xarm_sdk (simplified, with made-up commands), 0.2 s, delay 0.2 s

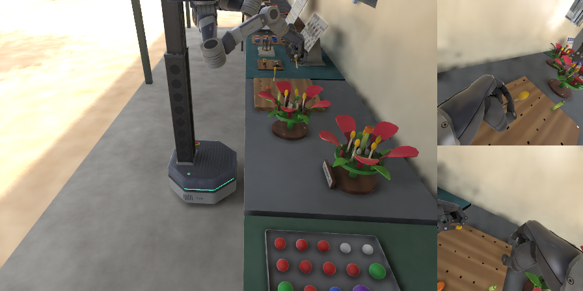R 509 -255 1104, 12 25 -96, 99 -3 12, 16, tips 15 25 124, 15 70 126, 6 44 75, -9 41 66, -21 39 60. L 561 -70 988, -33 -70 -64, -92 38 6, 0, tips 18 -37 106, 19 -53 108, 6 -45 64, -10 -42 57, -22 -41 52. Base. Camera 272 -1591 1519, -8 81 -58, 100 9 -2
right.set_servo_cartesian([509.2, -254.6, 1103.5, 173.0, -14.4, 90.1])
right.set_gripper_position(145)
right.move_thumb(15.2, 25.5, 124.1)
right.move_index(15.3, 70.1, 126.0)
right.move_middle(6.1, 43.5, 74.6)
right.move_ring(-9.5, 40.7, 66.2)
right.move_little(-21.3, 38.9, 59.6)
left.set_servo_cartesian([560.8, -70.1, 988.4, 174.8, -50.1, -108.3])
left.set_gripper_position(0)
left.move_thumb(17.7, -36.7, 106.2)
left.move_index(19.4, -52.9, 107.6)
left.move_middle(6.4, -44.6, 64.3)
left.move_ring(-10.4, -42.3, 57.1)
left.move_little(-21.8, -41.4, 52.0)
base.move(0.0, 0.0, 0.0)

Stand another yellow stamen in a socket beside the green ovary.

right.set_servo_cartesian([522.3, -220.1, 1092.1, 171.2, -17.7, 91.6])
right.move_thumb(15.3, 24.7, 124.1)
right.move_index(15.0, 70.3, 126.0)
right.move_middle(6.0, 43.5, 74.0)
right.move_ring(-9.5, 40.7, 65.8)
right.move_little(-21.0, 38.7, 58.9)
left.set_servo_cartesian([545.5, -148.9, 997.6, 170.8, -63.9, -104.5])
left.set_gripper_position(3)
left.move_thumb(18.4, -40.6, 104.2)
left.move_index(19.9, -49.3, 105.7)
left.move_middle(6.3, -44.8, 64.9)
left.move_ring(-10.6, -42.5, 56.8)
left.move_little(-21.4, -41.4, 52.0)
base.move(-0.2, -0.2, 0.0)
